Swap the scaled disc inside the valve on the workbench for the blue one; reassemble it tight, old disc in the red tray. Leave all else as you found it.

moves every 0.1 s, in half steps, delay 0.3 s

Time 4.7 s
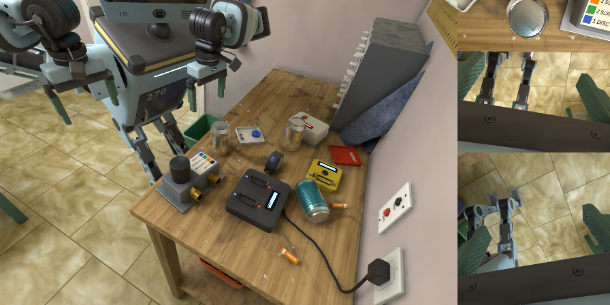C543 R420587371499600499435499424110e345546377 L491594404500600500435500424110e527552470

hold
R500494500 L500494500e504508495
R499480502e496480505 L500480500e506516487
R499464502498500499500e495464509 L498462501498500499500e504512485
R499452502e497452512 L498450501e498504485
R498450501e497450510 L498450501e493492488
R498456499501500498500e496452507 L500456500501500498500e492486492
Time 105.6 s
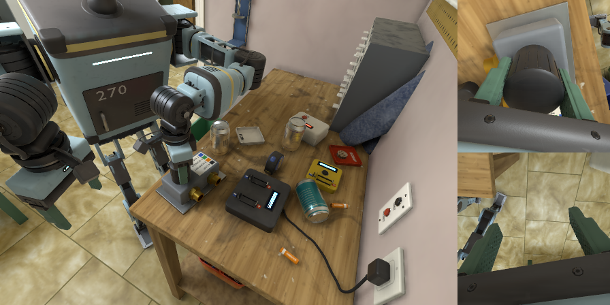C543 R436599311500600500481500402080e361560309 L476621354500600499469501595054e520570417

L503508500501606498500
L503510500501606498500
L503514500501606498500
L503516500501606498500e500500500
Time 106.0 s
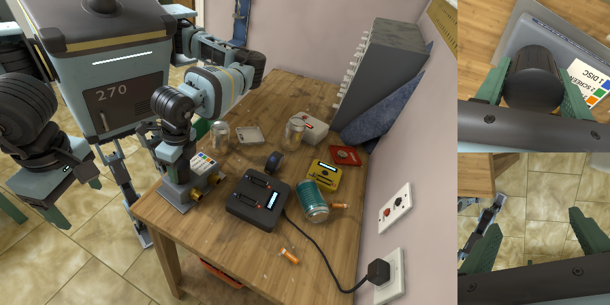C543 R436599312500600500481500402080e361560309 L476621354499600499556501583054e520570417

L503516500501606498500e500498500
L503516500501598498500e500504500
L503516500501562498500e500506500
hold
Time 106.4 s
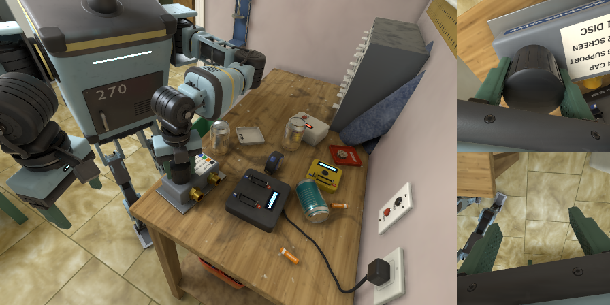C543 R436599312500600500481500402080e361560309 L476621354499600500596501527054e520570417

hold
hold
L503516500501496498513
L503516500501488498500
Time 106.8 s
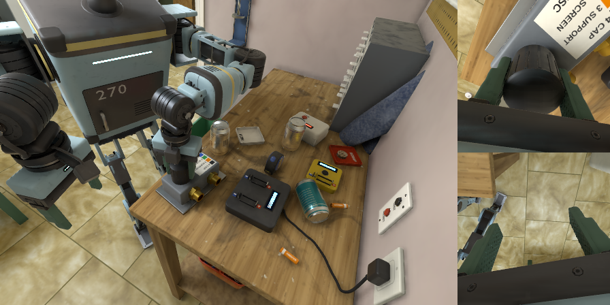C543 R436600312500600500481500402080e361560309 L476621354499600500598501480054e520569417

L501512498500456497500
L498496499498426499500
L499494502500412500500
L500496500500410500500e500494500
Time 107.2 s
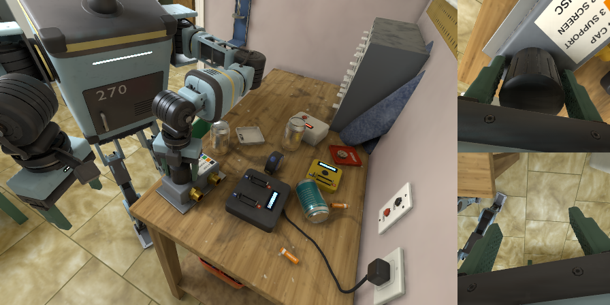C543 R436600311500600500481500402080e361560309 L477624354500600501599500488067e520570417

L500498500500410500500
L500496500500410500500
L500496500500410500500
L500496500500410500500e498496499
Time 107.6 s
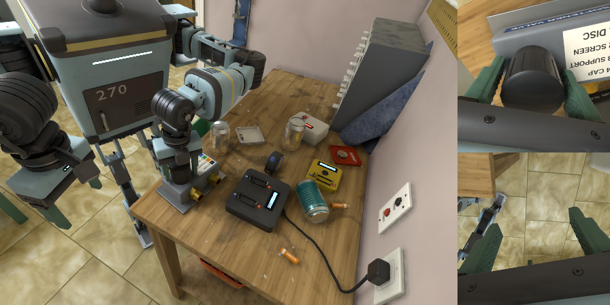C543 R436599312500600500481500402080e361560309 L476622354500600500586500551067e520570417

L500498500501410498500
L500498500501418498460
L500500500500450500460
L500500500500488500460
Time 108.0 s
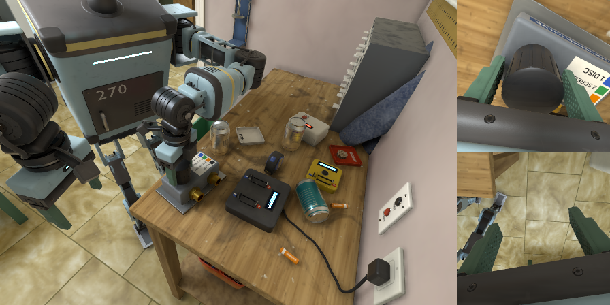C543 R436599312500600500481500402080e361560309 L476622354500600500534500594067e520570417

L500504500500518500490
L500506500500534500490
L500512500500542500490
L500514500500544500500
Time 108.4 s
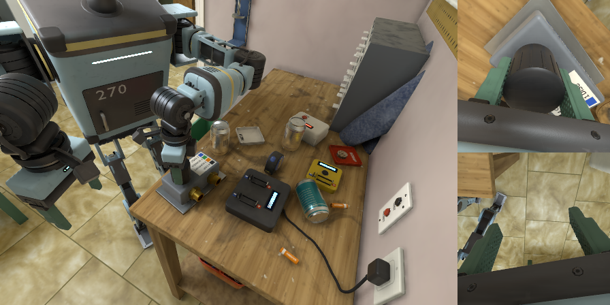C543 R436599311500600500481500402080e361560309 L476621354500600500507500600053e520570417

L500516500500534500500
Le503500502
L500516503
hold
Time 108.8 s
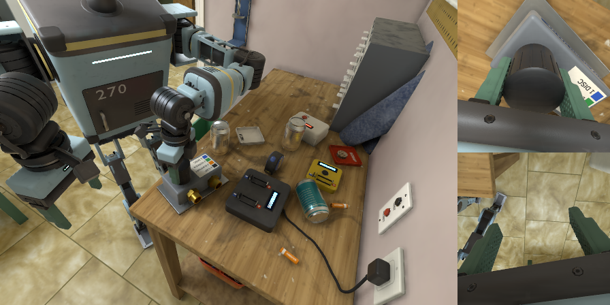C543 R436599312500600500481500402080e361560309 L476621354500600500533500595053e520570417

R503500500500500497460
R509504509499496492460
R515510520497490483460
R524518539496484470460
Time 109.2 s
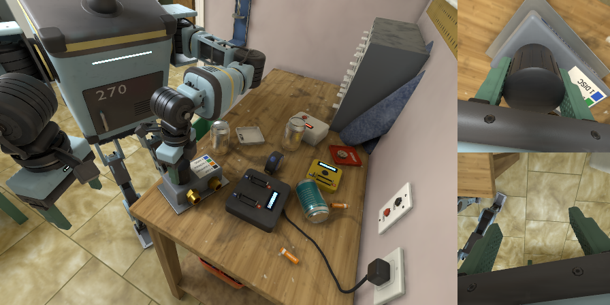C543 R436600312500600500481500402079e361560309 L476621353500600500534500594053e520569417

R535524554496478458460
R541526563496476451471
R543526567498474447500
R544524570502472445500e451536510
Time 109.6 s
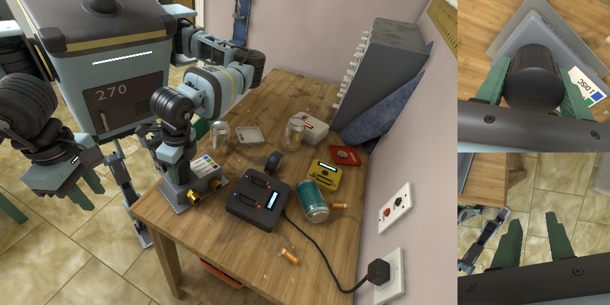C543 R440603318518598498490500401022e357563309 L476621353500600500534500594053e520569416

R543524572506472446500e455538512
R541524573508474447500e462544512
R539520574510474448500
R533518567511476454500
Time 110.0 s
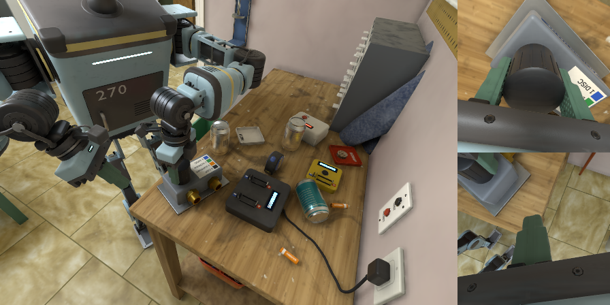C543 R449608333554584505510500401000e347571311 L476621353500600500534500594053e520569416

R530516555510480461500
R534512541508486474500
R541510529505492486500
R538520519
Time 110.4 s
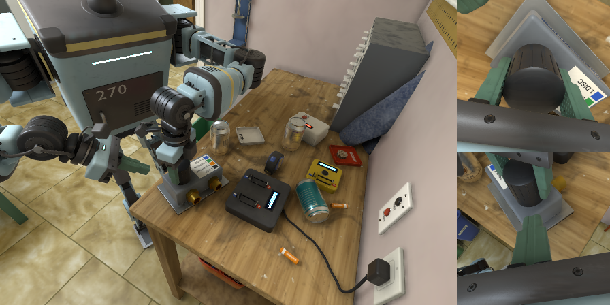C543 R457612349578559523528500404000e341580313 L476621353500600500534500594053e520569416

R529534511501500498500
R515538503
R504534501
R501528498
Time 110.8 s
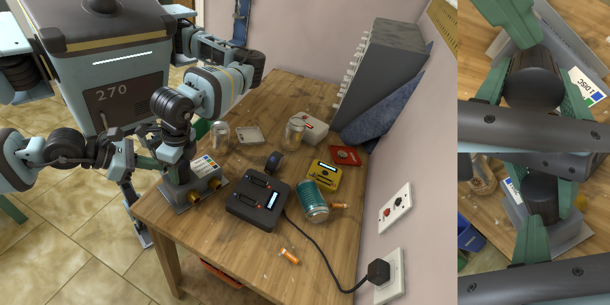C543 R464616355582550529533500406000e347588313 L476621353500600500534500594053e520569416

R501526498
R500522500
R500522500
R500524497
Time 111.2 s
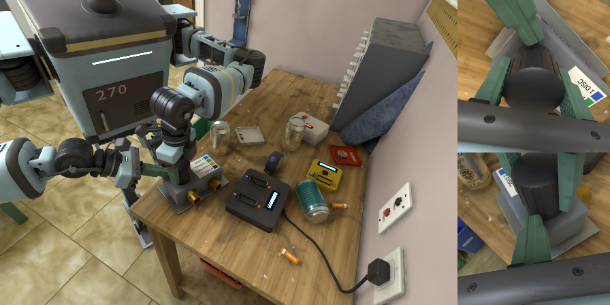C543 R466623355582550529533500406000e348592314 L476621353500600500534500594053e520569416

hold
hold
L500512503500518500500
L500510503500528500500
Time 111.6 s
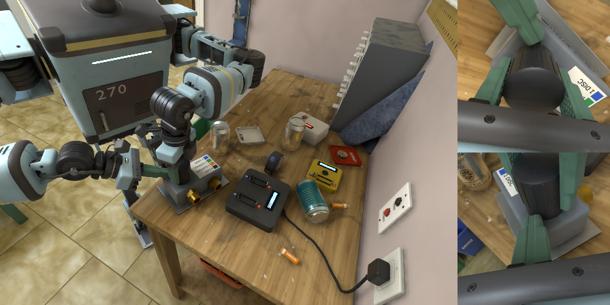C543 R466623355583547529534499406000e348593314 L476621353500600500534500594053e520569416

L500508503500528500500
hold
hold
L499506502500508500500
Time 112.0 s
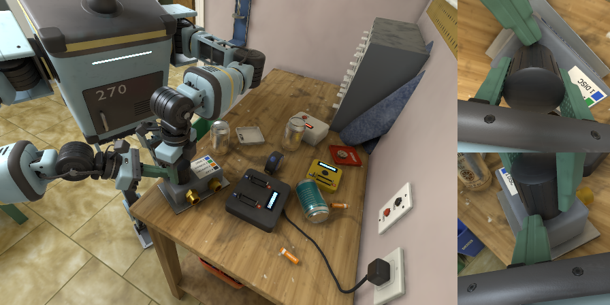C543 R466623355583547529534499406000e348593314 L476621354501600500541500591053e520570417

R498522499 L499504502500504500500
R498514499
R497502498 L500504500500504500516
R492486494
R484470491499500504540e487466494 L500500500499502502538
R468464480498500503540 L499488502
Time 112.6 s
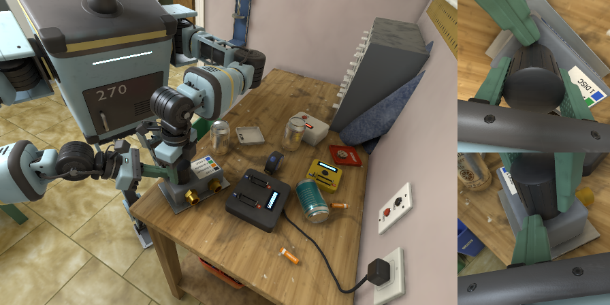C543 R466623355583548529533499406000e348593314 L476621354501600500542500591053e520570417

R452468464498500506540 L499476502
R449468447495500514540 L500458500
R453466435493500520540 L500442500
R455464429493498524540 L502430504
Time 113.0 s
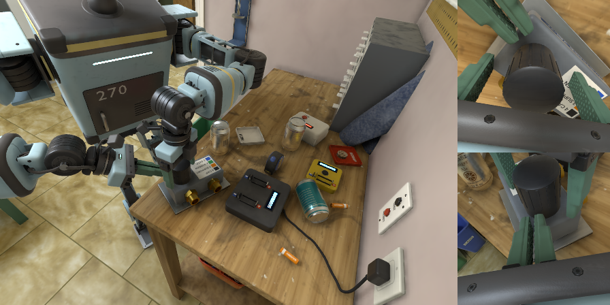C543 R462618353581551528533500406012e344587314 L476621354500600499543501590095e520569417

R453462428492498529540 L506424509503500500515e499454504
R455462432492500526540 L515422523
R459468440492500521526 L523424536500500500500
R472478456496500517500 L529434545e528450544
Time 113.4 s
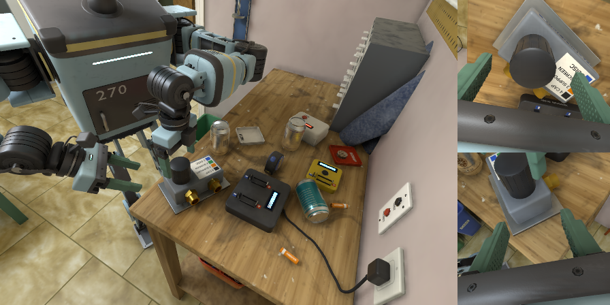C543 R451610339574562526533500406069e334577315 L476608354500600499543501590095e520563417

R484486474498500510500 L529448545e525448547
R494496488 L522466535e519470535
R498500496499500502500 L514482522
L506494509
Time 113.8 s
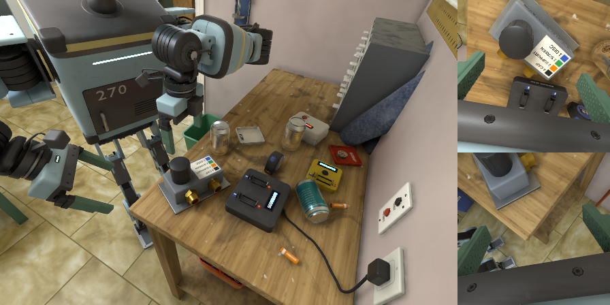C543 R443603326562575522533500406110e332572316 L481592361500600499543500590110e524553423

L502496501
hold
hold
hold
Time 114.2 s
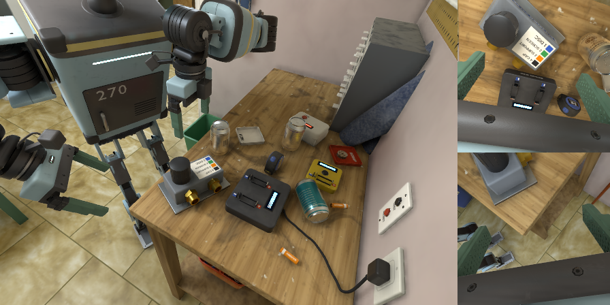C543 R442602325561576522534500406110e332571315 L484586367500600499543500590110e527548429

hold
R501502498
R501504498
hold
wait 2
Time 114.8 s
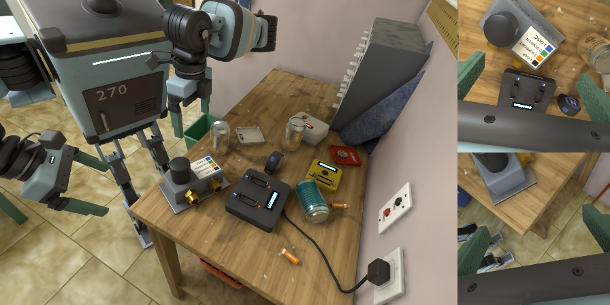C543 R442602324561577522534500406110e332571315 L484586367500600500543500590110e527548428

hold
hold
hold
hold
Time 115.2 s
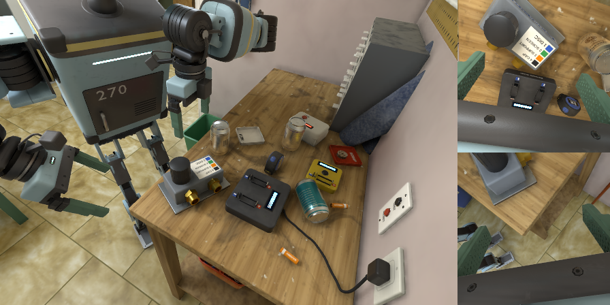C543 R442603324561577522534500406110e332571315 L484586367500600500543500590110e527548428

hold
hold
hold
hold
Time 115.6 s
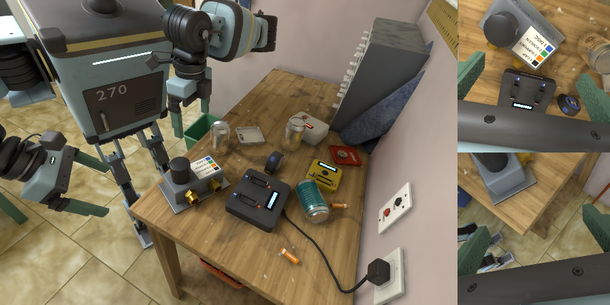C543 R442603324561577522534500406110e332571315 L484586367500600500543500590110e527548428

done
